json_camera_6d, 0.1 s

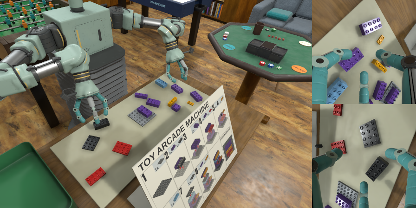R -243 53 749, 21 94 27, -42 -16 89, 88, tips 0 -52 147, 45 26 147, -45 25 147. L 126 -134 964, 30 91 29, 55 8 -83, 50, tips 0 33 147, 29 -17 146, -28 -16 146. Base. Camera 656, 5 -72 -69
{"right": {"position": [-0.243, 0.053, 0.749], "rotation": [-0.882, 0.300, -0.363, -0.423, -0.164, 0.891], "gripper": 0.088, "thumb": [0.000, -0.052, 0.147], "index": [0.045, 0.026, 0.147], "middle": [-0.045, 0.025, 0.147]}, "left": {"position": [0.126, -0.134, 0.964], "rotation": [0.781, -0.407, 0.473, 0.547, 0.082, -0.833], "gripper": 0.050, "thumb": [0.000, 0.033, 0.147], "index": [0.029, -0.017, 0.146], "middle": [-0.028, -0.016, 0.146]}, "base": [0.000, 0.000, 0.000]}

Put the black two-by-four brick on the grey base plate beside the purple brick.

{"right": {"position": [-0.243, 0.053, 0.749], "rotation": [-0.882, 0.300, -0.363, -0.423, -0.165, 0.891], "gripper": 0.088, "thumb": [0.000, -0.052, 0.147], "index": [0.045, 0.026, 0.147], "middle": [-0.045, 0.026, 0.147]}, "left": {"position": [0.135, -0.132, 0.976], "rotation": [0.770, -0.416, 0.484, 0.559, 0.072, -0.826], "gripper": 0.050, "thumb": [0.000, 0.033, 0.147], "index": [0.029, -0.017, 0.147], "middle": [-0.029, -0.016, 0.146]}, "base": [0.000, 0.000, 0.000]}
